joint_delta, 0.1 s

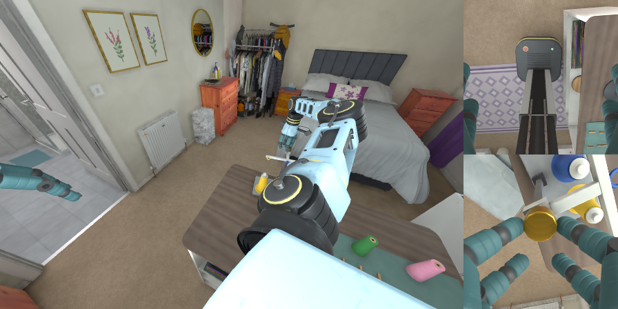R joints 52 108 -82 54 118 -74 -137, 189 -771 298, 0 0 -100, 18 98 0, 24, tips 18 -20 131, 19 20 131, -19 18 131, -19 -19 130. L joints 129 10 -100 78 -53 96 -23, 452 -15 546, 0 0 -100, 0 -100 0, 112, tips 19 66 131, 19 -66 131, -19 -66 131, -19 66 131. Torso joints 931. Base. Head -60 39. Camera 120 -78 772, 37 -67 -64, -87 -50 1

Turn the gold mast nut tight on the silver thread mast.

R498498501497501498518481t500525487i500464478m500466480r500534481 B500500500 E500500
